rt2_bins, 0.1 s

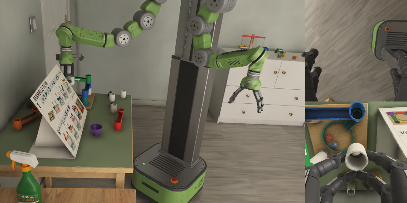R 559 -396 159, 0 0 -100, 75 67 0, 26, tips 19 -20 146, 18 22 146, -18 5 140, -18 -5 140. L 122 445 164, 0 0 -100, 0 -100 0, 126, tips 18 74 147, 18 -74 147, -18 -74 147, -18 74 147. Base. Camera 1406 772 688, -75 -52 -41, -60 79 9

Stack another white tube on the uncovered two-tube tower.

0 139 118 128 128 128 128 233 128 128 128 128 128 128 128 128 128 128 128 128 128 128 128 128 128 128 0 128 128 128 128 128 128 128 128 128 128 128 128 128 128 128
